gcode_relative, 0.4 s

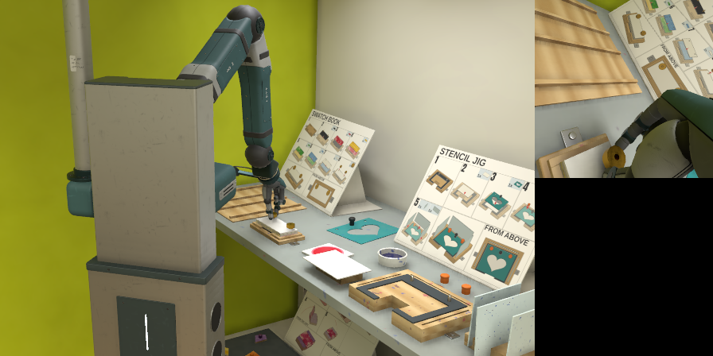R 518 -87 41, 0 0 -100, 97 -22 0, 12, tips 13 27 124, 16 64 125, 6 45 70. Base. Camera -1297 -591 683, 92 27 -27, 28 -96 0

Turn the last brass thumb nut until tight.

G91 G1 X0.0 Y0.0 Z0.0 A0.0 B0.0 C0.0 S10.1
M100 (thumb) -14.8 5.3 0.1
M100 (index) 14.2 -4.3 0.1
